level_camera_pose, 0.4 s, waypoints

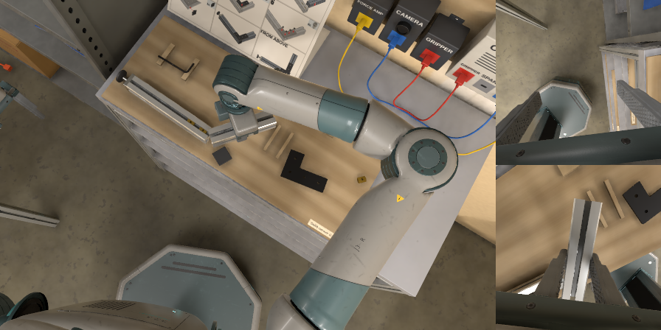R -12 925 316, 0 100 -1, 33 -1 -94, 38. L -479 827 257, 0 100 0, 56 0 83, 128. Base. Camera 1867, 1 97 24, 100 -1 0
R497731329500600499533499406038 L380707314500600500556500583128 B500500500

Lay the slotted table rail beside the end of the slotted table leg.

R489732347500600500576500435000
